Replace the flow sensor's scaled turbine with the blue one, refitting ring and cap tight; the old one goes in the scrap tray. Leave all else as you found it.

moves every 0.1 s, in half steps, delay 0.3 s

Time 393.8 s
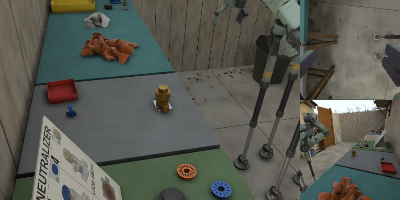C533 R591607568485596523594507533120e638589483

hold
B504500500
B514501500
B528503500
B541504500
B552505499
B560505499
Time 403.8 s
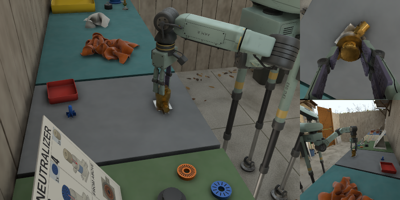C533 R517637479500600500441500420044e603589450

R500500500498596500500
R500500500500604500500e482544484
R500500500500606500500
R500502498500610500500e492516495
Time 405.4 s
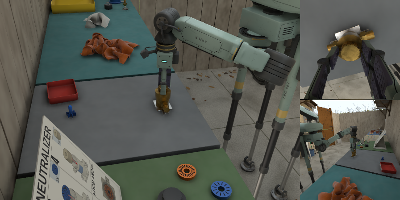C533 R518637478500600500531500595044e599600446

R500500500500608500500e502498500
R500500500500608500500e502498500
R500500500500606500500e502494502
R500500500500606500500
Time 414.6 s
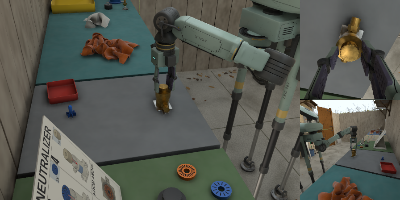C533 R518636478500600500598500519044e599600446

R500500500500608500500e498502500
R500500500500608500500e502500500
R500500500500608500500e502498500
R500500500500608500500e500500500
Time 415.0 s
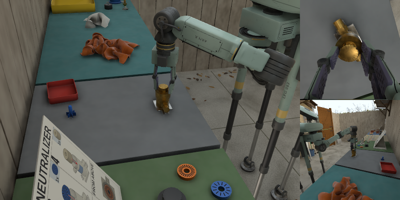C533 R518636478500600500584500445044e599600446

R500500500500608500500e502496500
R500500500500606500500
R500500500500594500500
R500502500500576500500
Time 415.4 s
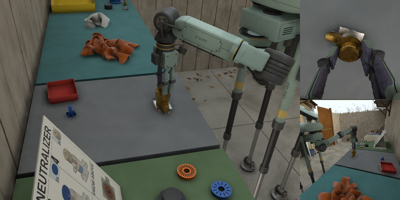C533 R518636478500600500530500405044e599599446

R500500500500548500500
R500500500500520500500
hold
hold
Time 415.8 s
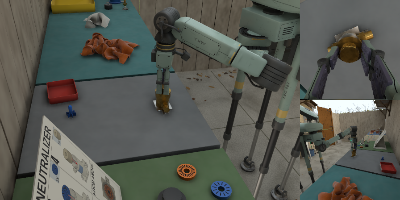C533 R518636478500600500476500403044e597605445

R500500500500500500460
R500500500500500500460
R500500500500500500460
R500500500500500500461
hold
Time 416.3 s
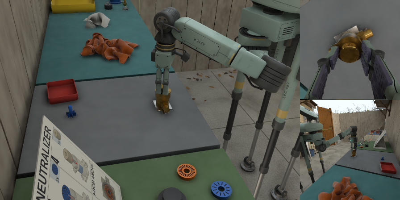C533 R518636478500600500474500404036e597605445

hold
hold
hold
R500500498500488500500e506488503
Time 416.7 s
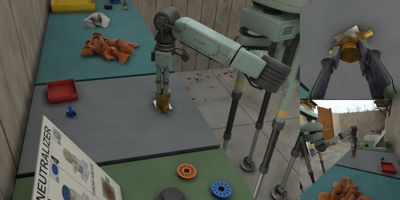C533 R518636478500600500473500404035e596605445

R500500498500464500500
R500500498500438500500
R500500498500412500500
R498500498500396500500
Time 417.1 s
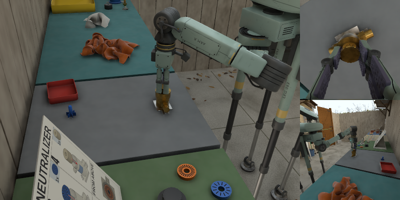C533 R518636479500600500484500401034e597603445

R500500498500392500500
R500500496500388500500e518452518
R500500496500390500500
R500500496500388500500e507480509
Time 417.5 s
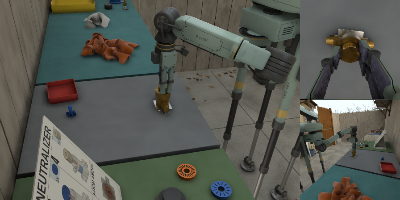C533 R518636479500600500557500418034e600596447

R500500496500390500500e498504498
R500500496500390500500e498504498
R502500496500392500500e500500500
R503500494500390498500e502496502
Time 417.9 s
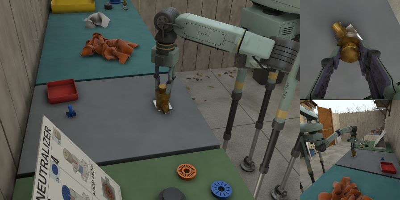C533 R518636479500600500596500473034e602592449

R503500494500390498500e502498500
R504500496498388498500e502496502
R504500496498390498500e498504498
R504500496500390498500e502496502
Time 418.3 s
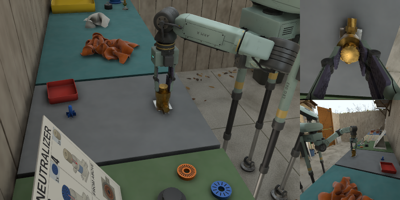C533 R517636479499600501588500548034e602591449

R504500496500390498500e502500500
R504500496500390498500e502492504
R506500499500392498500e500500500
R506500499500390498500e502498500
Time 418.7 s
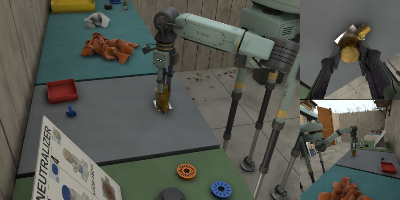C533 R517636479499600500528500596034e602591449

R506500499500392498500e498506498
R504500498502390498500e502498500
R504500500502392498500e500500500
R504500500502390498500e498506498
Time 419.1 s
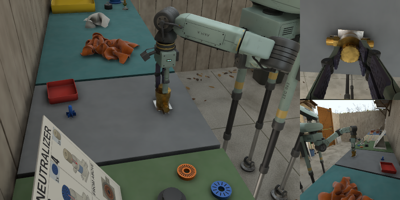C533 R517636478499600500453500588034e602591449

R504500500500392500500e500504498
R504500500500392500500e502502498
R504500500500390500500e504496500
R502500500502390500500e502498500
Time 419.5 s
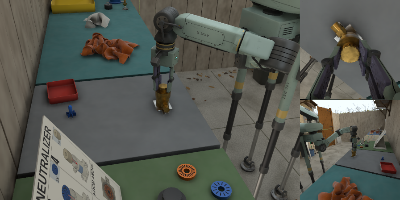C533 R518636478500600500405500531034e602591449

R502500500502392500500e504496502
R502500500502396500500
R502500500500414500500e509472513
R500500500500436500500
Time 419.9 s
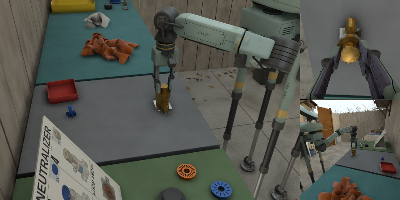C533 R518636478500600500415500447034e602590450

R500500500500466500500
hold
hold
R500500500500500500510
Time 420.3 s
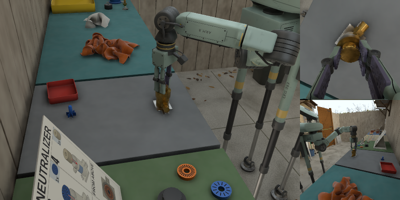C533 R518636478500600500441500419034e604586452

hold
hold
hold
R500500500500502500500
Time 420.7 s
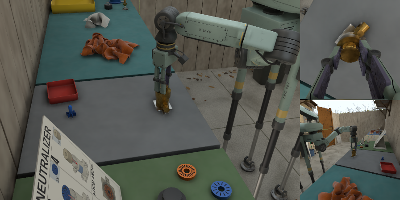C533 R518636478500600500442500419040e604586452

R500500500500522500500
R500500500500546500500
R500500500500572500500
R500500500500592500500
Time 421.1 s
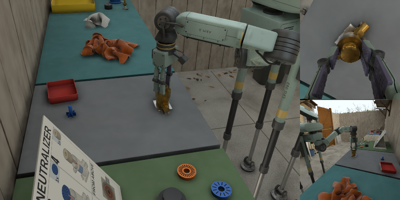C533 R518636478500600500434500425044e604586452

R500500500500600500500e482546482
R500500500498602500500
R500500500498602500500
R500500500500600500500e487526492
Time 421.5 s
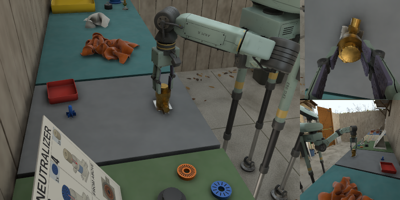C533 R518636478500600501402500481044e601594448

R500500500500600500500e494510497
R500500500500602500500e500500500
R500500500500602500500e502494502
R500500500500602500500
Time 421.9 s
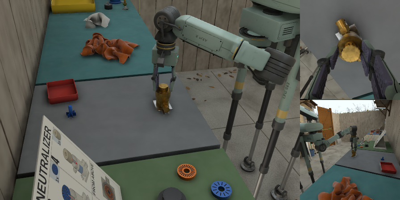C533 R518636478500600500410500544044e599600446

R500500500500602500500e500498500
R500502500500600500500
R500500498498588500500e500500500
R500502500500576500500e504492502
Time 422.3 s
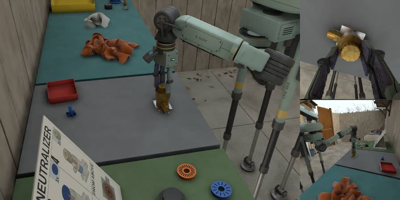C533 R518636478500600500471500596044e599600446

R500500500500546500500
R500498500500518500500
hold
hold
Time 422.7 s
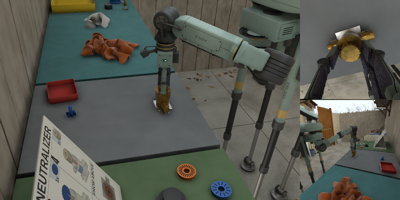C533 R518636478500600500516500599044e599599447

R500500500500498500460
R500500500500500500460
R500500500500500500460
R500500500500500500463
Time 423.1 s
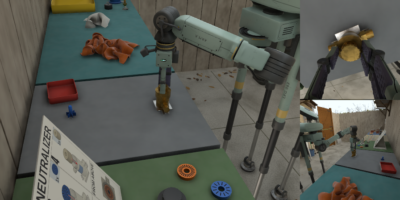C533 R518636478500600500516500599043e599599447

hold
hold
hold
hold
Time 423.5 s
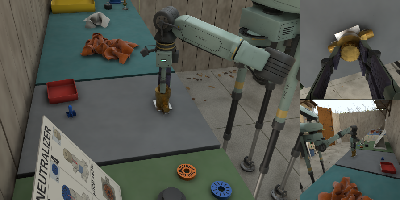C533 R518636478500600500516500599035e599599447

R500500500500498500500
R500500500500478500500
R500500500500454500500
R500500500500430500500
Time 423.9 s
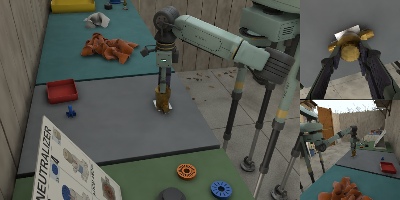C533 R518636478500600500516500599034e599599447

R500500498500410500500
R500498498500402500500
R500498498500398500500e507482507
R500498498500400500500e504492504
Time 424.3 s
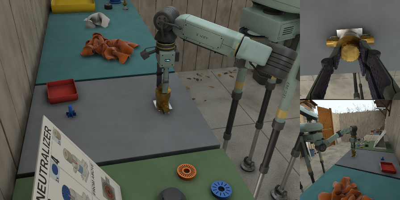C533 R518636479500600500470500595034e601594448

R500498498500396500500e502504498
R500498498500400500500e502496502
R500498496500400500500e500502498
R500496496498398500500e502494502
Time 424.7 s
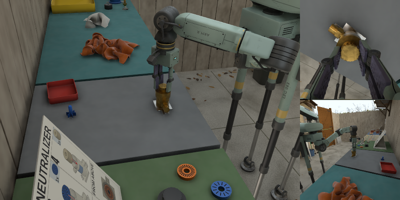C533 R518636479500600501409500542034e602591450

R500496496498396500500e500502500
R502496496498398500500e504492504
R502496496498400500500
R502496496498410500500e504488504
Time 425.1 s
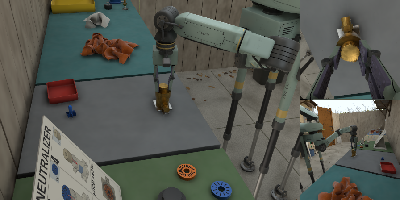C533 R518636479500600501402500479034e602591450

R502496496500426498500
R502496496500456498500e500498500
hold
R502498496498496500500
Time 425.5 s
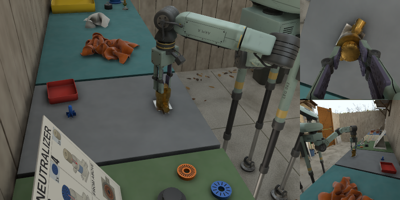C533 R517635479500600501433500425034e603588451

hold
hold
R502490496498506500500
R504480498498510500500
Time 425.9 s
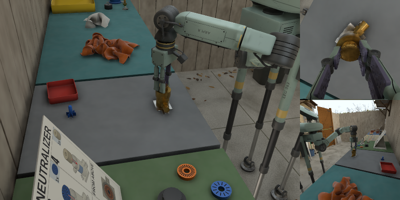C533 R517635479500600501440500420034e603588451

R502464500500516500500
R498456498500520500500
R482458484500526500500
R463468468500534500500
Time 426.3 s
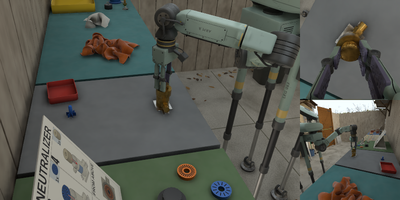C533 R518630478500600500434500425034e603587451

R447488452500538498500
R436508442500540500500
R438526443498540502500
R451540454498538502500
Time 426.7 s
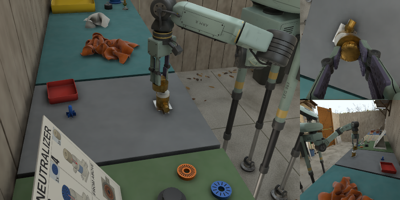C533 R511625472500600501420501440034e596588452

R471556471498536502500
R487570487498534502500e492546483
R496570498500528502500
R500558500500522500500
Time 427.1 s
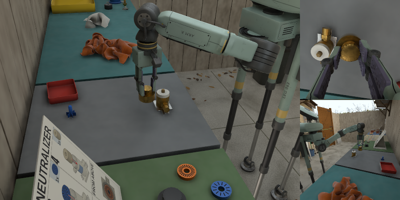C533 R501632463500600500407501464034e587595451

R500542500500514500500
R500530500500508500500
R500514500
hold
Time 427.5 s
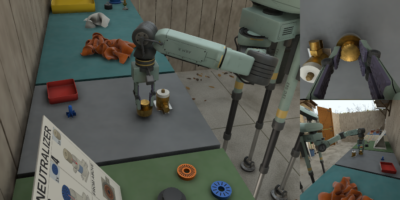C533 R501645462500600500402500480034e588602448

hold
R500500500500500500522
hold
hold
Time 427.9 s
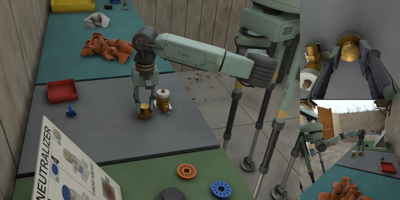C533 R501647462500600500402500481034e588603447

hold
hold
hold
R500488500500504500500
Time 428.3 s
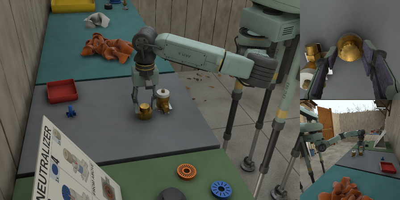C533 R501647462500600500402500481057e588603447

R500466500500512500500
R506446505500520500500
R515436514500528500500
R529446527500532500500
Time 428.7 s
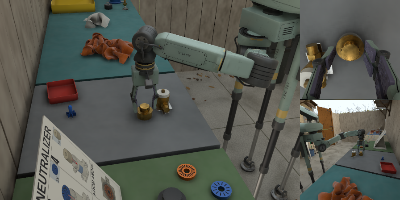C533 R501642462500600500401500487056e588602448

R549466546500536500500
R560488555500534500500
R564500560500534498500e538510488
R555514550500530498500e530520487
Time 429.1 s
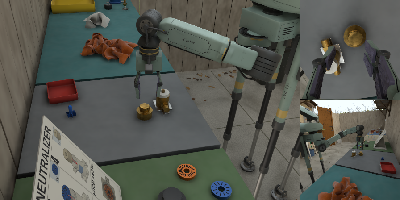C533 R508633469499600500401499511056e591598449

R535532532500526498500e521516490
R515538514502520498500e517504496
R504536504502514498500e510498499
R500524502502508500500e510498499
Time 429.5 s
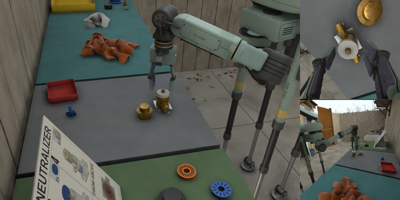C533 R517636478500600499404500529056e598600446

R500512500500504500500
hold
hold
R500500500500500500486
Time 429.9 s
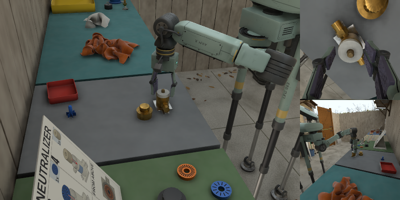C533 R518641478500600500407500536056e600600446

hold
hold
hold
hold
hold
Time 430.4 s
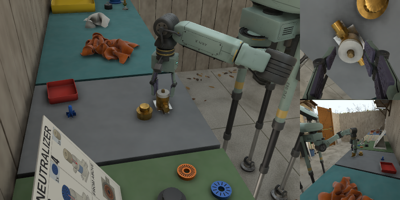C533 R518641478500600500407500536046e600600446

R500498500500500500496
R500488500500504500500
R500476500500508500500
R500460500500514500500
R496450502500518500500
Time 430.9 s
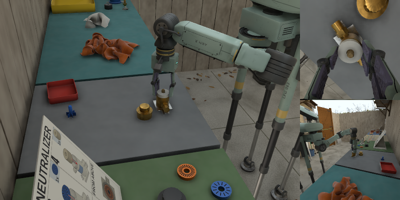C533 R518641478500600500407500537045e600599446

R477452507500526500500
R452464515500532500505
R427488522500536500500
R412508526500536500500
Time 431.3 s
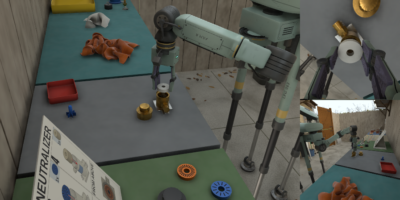C533 R517632479500600500411500547046e597596448

R419530525500536500500
R437550519500534502500
R465568510500534504500
R486576502500530502500
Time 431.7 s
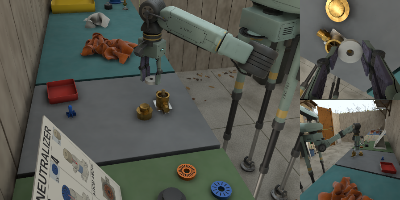C533 R502630483501600500426500568045e580597453

R498572500500526500500
R500558500500520500500e505524491
R500544500500512502500e509506495
R500528500e510494497
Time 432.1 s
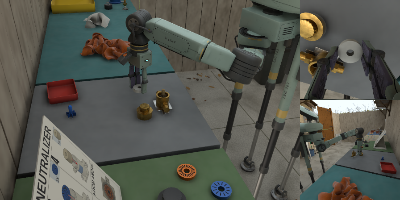C533 R495644485500600500444500583045e576605451

R502516500500502500500
hold
hold
R500500500500500500511
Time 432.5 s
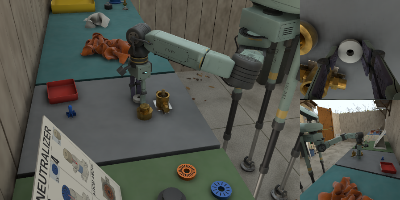C533 R495653485500600500450500587045e578605450

hold
hold
hold
R500496500
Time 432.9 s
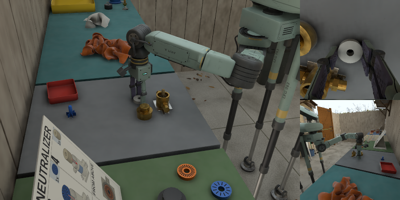C533 R495653485500600500451500587051e578606450

R498476500497500506500
R498452500492502513500
R502426498488502519500
R508414497485502524500
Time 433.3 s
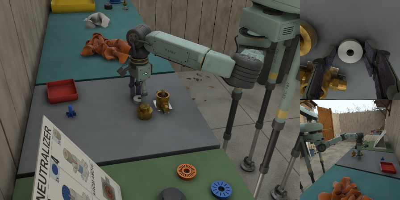C533 R495651485499600499451500587056e578605451

R521424492485502526500
R538444488485502528500
R556470484484500530500
R571488480482498532500
